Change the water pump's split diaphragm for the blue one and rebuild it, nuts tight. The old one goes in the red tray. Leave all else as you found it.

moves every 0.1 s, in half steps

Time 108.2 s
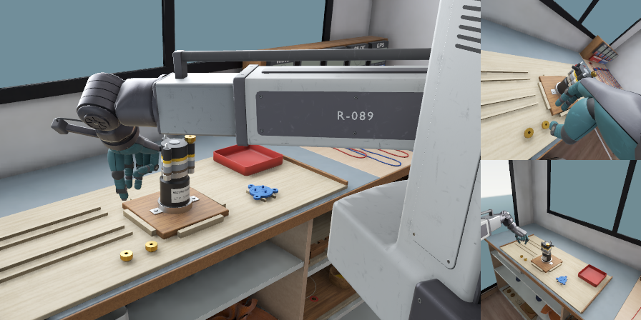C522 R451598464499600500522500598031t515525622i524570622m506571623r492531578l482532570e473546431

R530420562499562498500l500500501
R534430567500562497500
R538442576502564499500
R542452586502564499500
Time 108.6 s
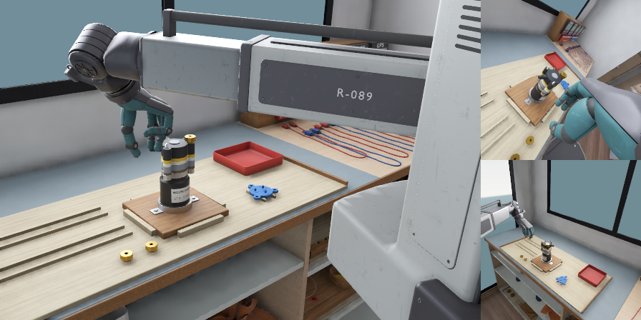C522 R458583477499600500563500578031t515524622i524570622m506571623r492531578l482532570e467533446

R547464592500562500500
R548476596500558500500
R550490600499554498500
R550504600500548497500
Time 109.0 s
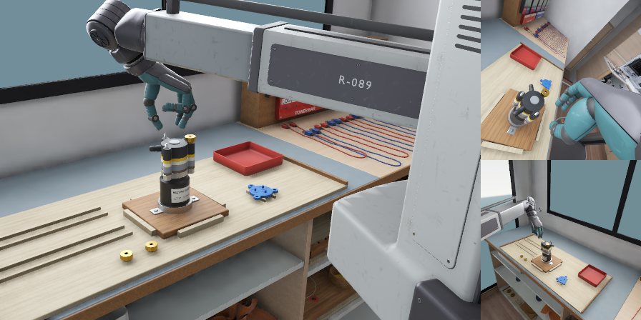C522 R467578497499600500589501545031t515524622i524570622m506571623r492531578l482532570e466528470

R544520589502538499500
R535532569500524500500
R521540539500512500500
R508544514
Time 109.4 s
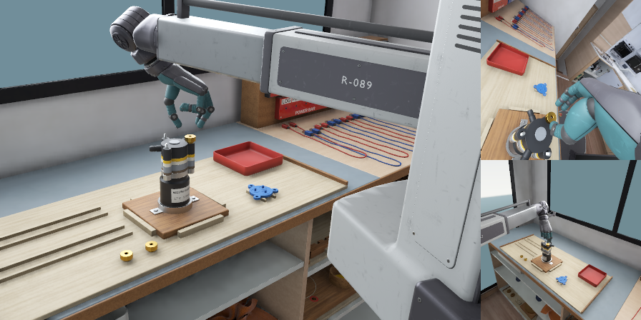C522 R474584511500600500597500526031t515524622i524570622m506571623r492531578l482532570e469534487

R501536502
R500524500
R501516502
R501510502
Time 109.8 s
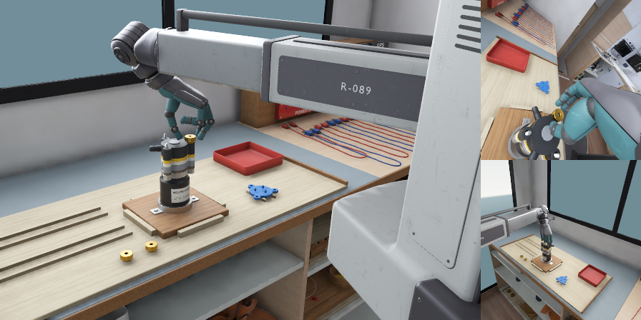C522 R474590511500600500597500525031t515524622i524570622m506571623r492531578l482532570e469539487

hold
hold
hold
Rt500503501m500496500
Rt500506501i500496501m500494500
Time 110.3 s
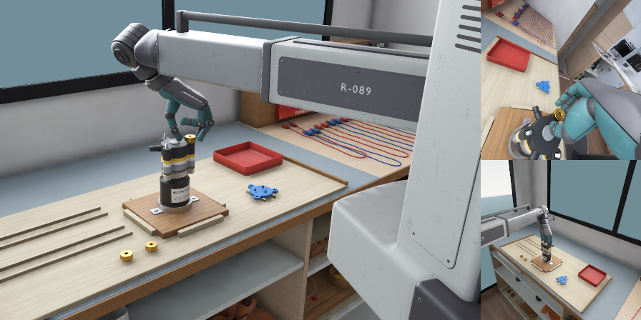C522 R474590511500600500597500526029t515525622i524570622m506569623r492531578l482532570e469539487

R501500502500498500500t500504500i500493500
Rt500506500i500494500m500494500
R501502502500498500500t500505499i500495499m500499499
R501500502500496500500t500502499i500499500m500497499
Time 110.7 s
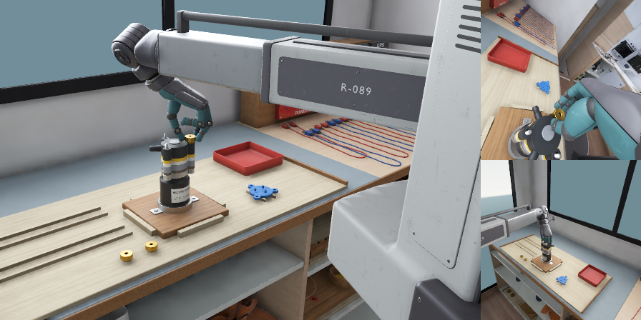C522 R474590511500600500596500527019t515531622i524563623m506567624r492531578l482532570e469539486

R501500502500494500500t501508497i500497499m500494497r500500498l501500498
R501500502500494500500t501511496i499495499m500492497r500499496l502499496
R501500502500490500500t501506498i499497499m500494498
R501498502500478500500t501507498m500494498r500499496l502499496
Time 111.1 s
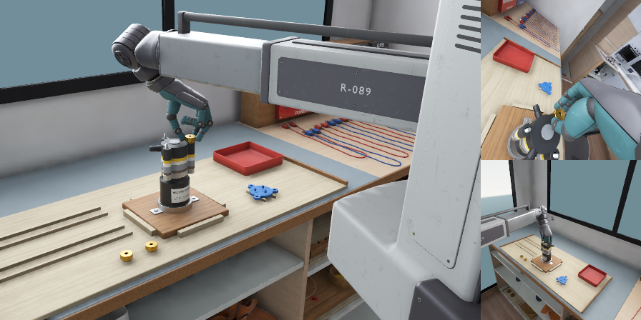C522 R474590511500600500594500534017t516532621i523562622m506566623r492530575l483531566e470539485

R501498502500442500500t501509497i500497499m500493497r500499496l502499496
R501500502498404501500t500510497r500499496
R503500500500382500500t499510497i500496500m500493498r500499496l501499496
R503498500500386500500t498511496i499495499m500493498r500499496l500500497
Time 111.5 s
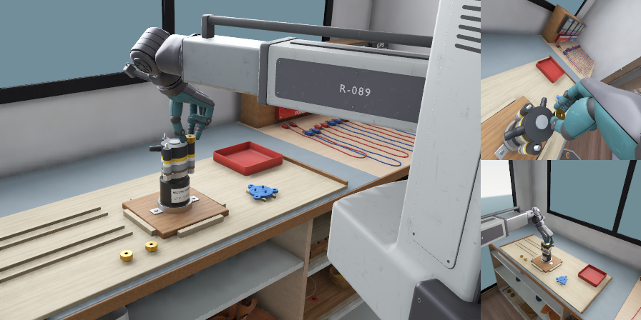C522 R474590511500600499551500586015t517532621i524561622m506564622r492529571l484530562e481539474

R503498500502426499500t498514495i499495499m500492498r500499496l500500497
Ri499495498m500492497r500499496l500500498
Rr500499496l500500498
Rr500500496l500501498
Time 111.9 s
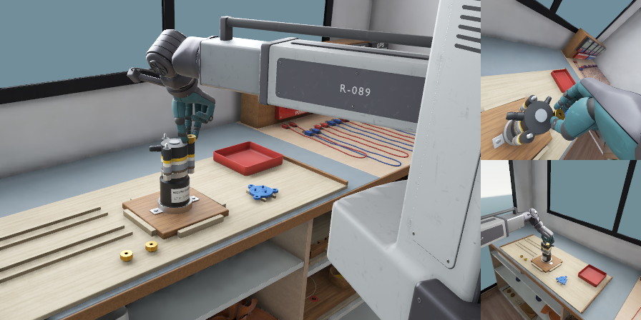C522 R474590511500600500532500595015t517532621i523561622m506564623r492528567l483530558e489539470

R504500502500492500500
R504500502498452501500t497513495i499496499m500493497r500500497
R504502502497410500500
R506502501497388500500
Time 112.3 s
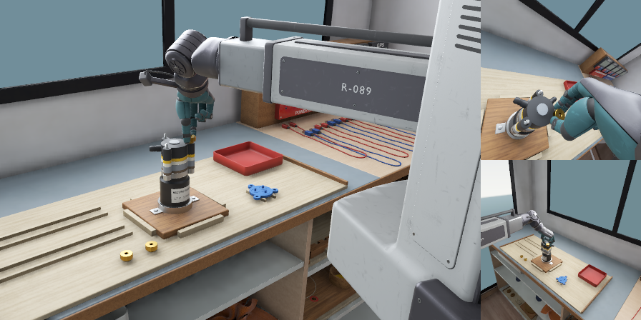C522 R474590510501600499489501599015t517532621i523561622m506564622r492528565l483531557e498539469

R507502503498382501500t496512495m500494498r500501498
R507502503500384503500
R505502504500388503500t495511496i500496499
R506502505498386501500
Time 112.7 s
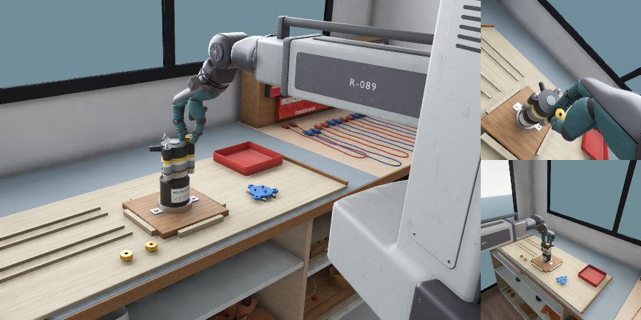C522 R474590510501600500419501559015t517532621i524561622m507564622r492529564l483531557e514539477

R505502506498382501500
R505502506498382501500i499497499
R505502506497382502500
R503502508496382501500
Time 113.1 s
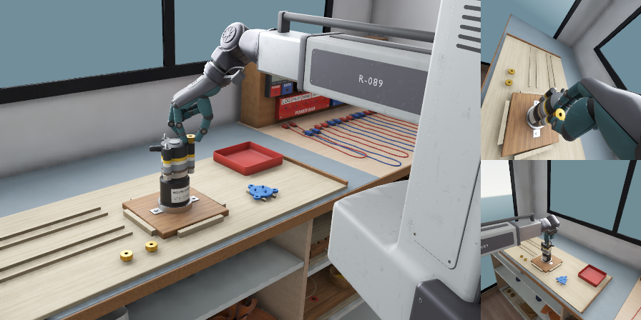C522 R475590510500600501402501478015t516532621i524561622m507564623r492529564l483531557e517539497

R501502509496382501500
R501500509497382500500
R500500510497382500500
R499500508497382500500
